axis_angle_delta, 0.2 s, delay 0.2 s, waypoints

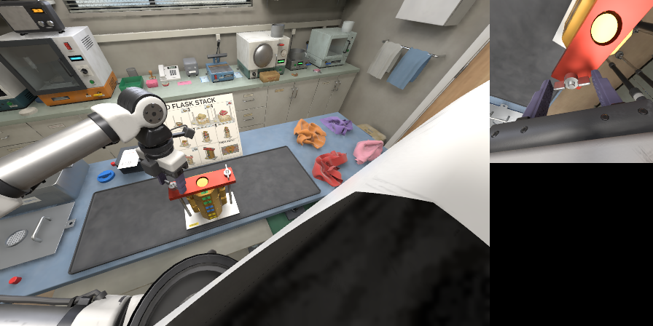R 567 -19 225, -6 10 -99, -86 -50 0, 62. Base. Camera 235 -44 611, 55 -37 -75, -56 -83 0

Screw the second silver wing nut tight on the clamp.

position: -0.6 2.1 0.0; rotation: -0.86 -0.50 0.00 6.4; gripper: 6.1
base: 0.0 -0.1 0.0
